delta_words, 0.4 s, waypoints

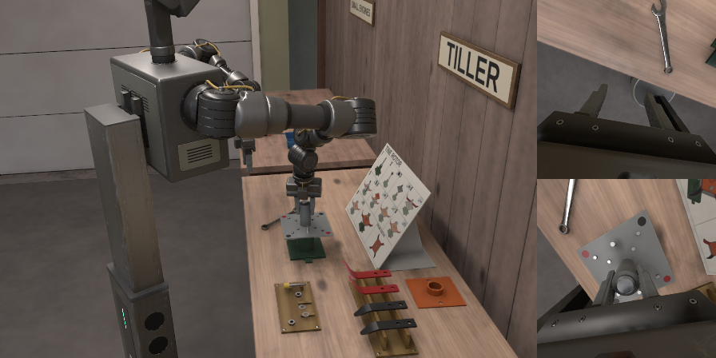R 89 833 1546, 4 99 17, 98 -1 -18, 36. L -110 788 1840, 0 100 0, 22 0 -98, 64. Base. Camera 1808, -2 42 91, 100 4 0

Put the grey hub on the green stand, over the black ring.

R left 1 near 1 cw 1 close 11 L left 1 up 1 near 1 tipright 1 B500500499
